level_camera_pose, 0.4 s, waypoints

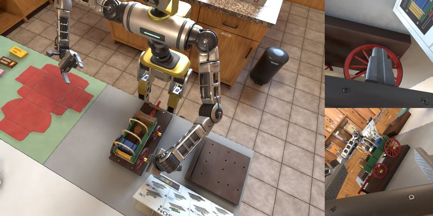R -438 737 592, 49 1 -87, -71 59 -39, 110. L -38 878 180, -38 90 20, -45 0 -89, 0. Base. Camera 953, 2 88 48, 100 -2 0
R390684398549501413429559461110 L491719295462590520455500411000 B500500500

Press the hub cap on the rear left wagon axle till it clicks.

L488719297463591519455500411000 B500500501
